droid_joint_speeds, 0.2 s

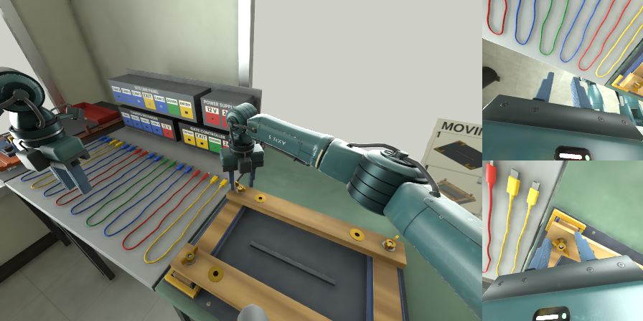R joints 81 -1 -80 54 -103 93 38, 550 25 63, 0 1 -100, 28 -96 -1, 46. L joints 100 73 -89 105 -85 99 17, 419 381 165, 0 0 -100, -25 -97 -1, 34. Torso joints 336. Base. Camera 117 5 472, 80 4 -60, 5 -100 0

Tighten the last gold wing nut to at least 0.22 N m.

[-0.02, 0.06, -0.01, 0.20, 0.00, 0.02, 0.14, 0.58, -0.01, -0.01, 0.00, -0.02, 0.00, -0.01, -0.01, 0.69, 0.000, 0.000, 0.000, 0.00]
